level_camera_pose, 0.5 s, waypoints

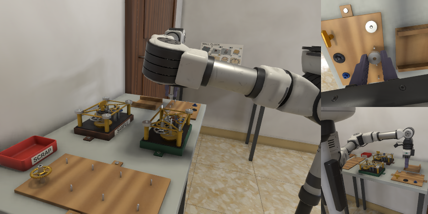R 57 220 815, -1 100 0, -98 -1 20, 24. Base. Camera 294, 2 33 94, 100 -6 0
R514555454499600500402499520024 B500500500

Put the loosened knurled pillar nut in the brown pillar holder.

R514564453499600500402499519019
